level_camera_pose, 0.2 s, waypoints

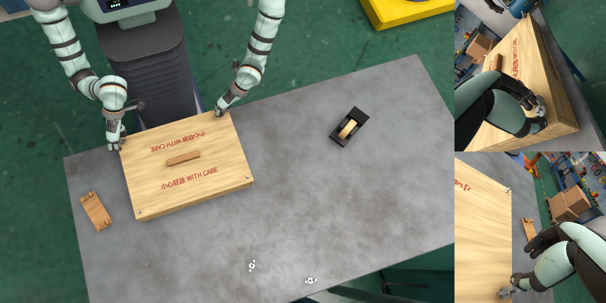R -343 1081 386, -1 100 0, -29 0 -96, 35, tips 13 16 104, 18 63 105, 3 63 105. L 0 1142 531, 0 100 0, 79 1 62, 21, tips 13 -22 104, 18 -56 106, 4 -56 105. Base. Camera 2091, 1 95 31, 100 -1 0
R414770346499600500471500404035t500500500i500500500m500500500 L500786383500600500579501562021t500500500i500500500m500500500 B500500500

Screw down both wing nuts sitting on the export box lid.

R416767344500600500486500401035 Lm500499500
